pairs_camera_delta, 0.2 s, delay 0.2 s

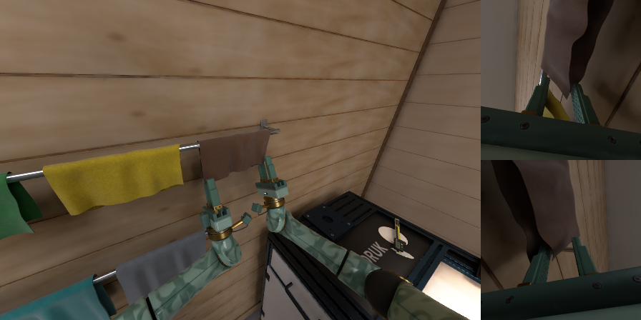R 79 1 536, -24 -97 -2, 44 -9 -89, 34. L -90 65 457, -23 -97 -2, -45 9 89, 34. Base. Head -11 26. Camera 1568, 0 -90 -44

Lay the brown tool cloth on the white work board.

R: position x=-2 y=-12 z=-3 | L: position x=-2 y=-11 z=-2
